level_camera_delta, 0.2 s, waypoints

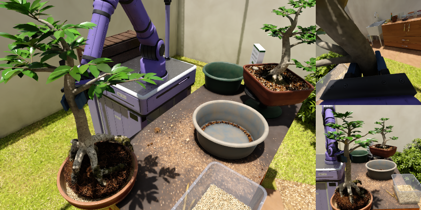R -277 372 555, 1 2 -100, -99 13 -1, 35. Camera 788, -1 57 82, 100 1 0

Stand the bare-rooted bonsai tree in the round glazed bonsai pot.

R501502500501500499465
